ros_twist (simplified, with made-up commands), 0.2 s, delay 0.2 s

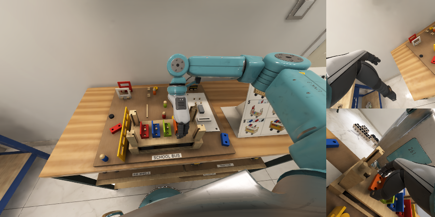R 346 -141 108, -1 6 -100, -98 19 2, 51, tips 15 12 124, 24 78 125, 7 78 125. L 403 367 392, 0 0 -100, -100 0 0, 96, tips 15 12 123, 21 -106 124, 4 -106 125. Base. Head -16 50. Camera 151 -22 484, 62 -18 -77, -28 -96 0

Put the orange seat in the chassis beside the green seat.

right_twist: {linear: {x: -0.001, y: 0.001, z: -0.016}, angular: {x: 0.00, y: 0.00, z: 0.00}}
right_gripper: {position: 0.036}
right_thumb: {thumb_x: 0.000, thumb_y: 0.000, thumb_z: 0.000}
right_index: {index_x: 0.000, index_y: 0.000, index_z: 0.000}
right_middle: {middle_x: 0.000, middle_y: 0.000, middle_z: 0.000}
left_twist: {linear: {x: 0.000, y: 0.000, z: 0.000}, angular: {x: 0.00, y: 0.00, z: 0.00}}
left_gripper: {position: 0.096}
left_thumb: {thumb_x: 0.000, thumb_y: 0.000, thumb_z: 0.000}
left_index: {index_x: 0.000, index_y: 0.000, index_z: 0.000}
left_middle: {middle_x: 0.000, middle_y: 0.000, middle_z: 0.000}
cmd_vel: {linear: {x: 0.000, y: 0.000}, angular: {z: 0.00}}
head: {pan: 0.00, tilt: 0.00}
